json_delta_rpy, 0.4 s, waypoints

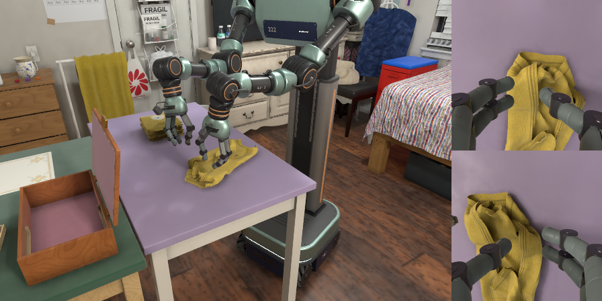R 620 -83 108, 6 23 -97, 9 -97 -22, 33, tips 0 -26 145, 12 25 146, -12 25 147. L 629 60 89, 8 -18 -98, 15 -97 19, 27, tips 0 23 145, 12 -22 147, -12 -22 147. Base. Camera 1228 676 563, -65 -60 -46, -67 74 -3

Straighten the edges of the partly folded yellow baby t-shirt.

{"right": {"position": {"x": 0.0, "y": -0.1, "z": 0.1}, "thumb": {"thumb_x": 0.0, "thumb_y": -0.3, "thumb_z": 0.1}, "index": {"index_x": 0.0, "index_y": -0.1, "index_z": 0.1}, "middle": {"middle_x": 0.0, "middle_y": 0.2, "middle_z": -0.2}}, "left": {"position": {"x": -3.2, "y": -24.1, "z": -36.5}, "rotation": {"roll": 2.6, "pitch": 3.2, "yaw": 5.1}, "grip": 0.20, "thumb": {"thumb_x": 0.0, "thumb_y": -1.8, "thumb_z": 0.5}, "index": {"index_x": 0.0, "index_y": 1.4, "index_z": -0.5}, "middle": {"middle_x": 0.0, "middle_y": 1.6, "middle_z": 0.5}}, "base": {"forward": 0.0, "left": 0.1, "turn_left": 0.0}}
